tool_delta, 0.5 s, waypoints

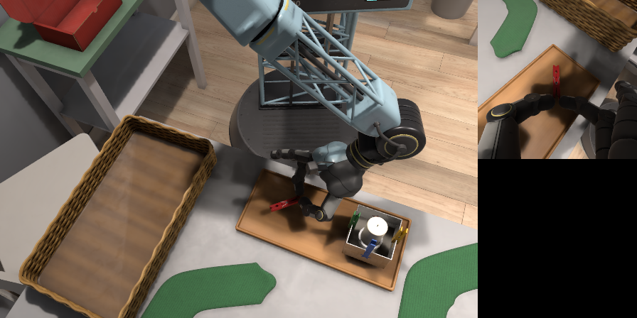R 66 836 370, -60 80 -10, -25 -7 97, 5, tips 0 -16 158, 30 109 169, 0 12 160, -30 109 168. Camera 889, -7 87 49, 100 9 0

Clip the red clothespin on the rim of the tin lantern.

R505486447514467520495t500502499i500497501m500497498r500498502
